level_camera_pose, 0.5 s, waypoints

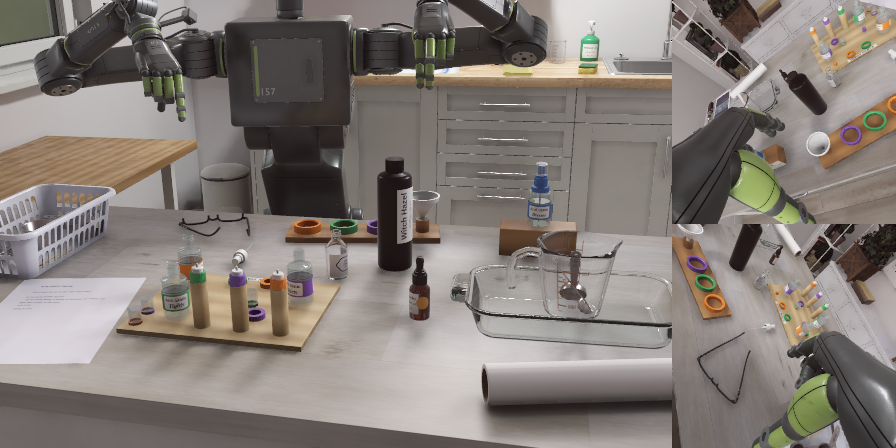R -329 280 1520, 0 100 1, 51 1 -86, 72, tips 15 -12 123, 16 106 124, 6 43 74, -10 40 66, -21 39 60. L 162 226 1510, 0 100 0, 9 0 100, 96, tips 15 12 123, 23 -106 124, 6 -106 125, -10 -40 67, -22 -38 63. Base. Camera 512, -1 32 95, 100 3 0
R418570630500600501551501414072t500500500i500500500m500500500r500500500l500500500 L540557627500600500509500600096t500500500i500500500m500500500r500500500l500500500 B500500500

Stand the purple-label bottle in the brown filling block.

Rr500500501 L541557627500600500509500600096r500500499l501499497 B498488526
